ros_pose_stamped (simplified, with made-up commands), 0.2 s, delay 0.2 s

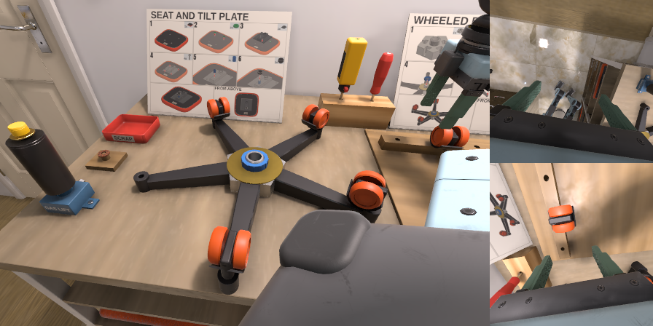R 161 -657 133, 5 -5 -100, -52 85 -7, 76. L 502 265 274, 0 0 -100, 44 -90 1, 110. Base. Head -52 40. Camera 205 -67 365, 47 -60 -65, -79 -62 0
right_pose: {position: {x: 0.1610, y: -0.6573, z: 0.1331}, orientation: {x: -0.271, y: 0.962, z: -0.031, w: 0.015}}
right_gripper: {position: 0.0759}
left_pose: {position: {x: 0.5021, y: 0.2645, z: 0.2743}, orientation: {x: 0.975, y: 0.224, z: 0.001, w: 0.003}}
left_gripper: {position: 0.1100}
base: {forward: 0.0000, left: 0.0000, turn_left: 0.000}
head: {pan: -0.908, tilt: 0.705}

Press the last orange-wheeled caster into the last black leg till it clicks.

right_pose: {position: {x: 0.1131, y: -0.6978, z: 0.1201}, orientation: {x: -0.238, y: 0.971, z: -0.037, w: 0.012}}
left_pose: {position: {x: 0.5024, y: 0.2644, z: 0.2748}, orientation: {x: 0.975, y: 0.223, z: 0.001, w: 0.003}}
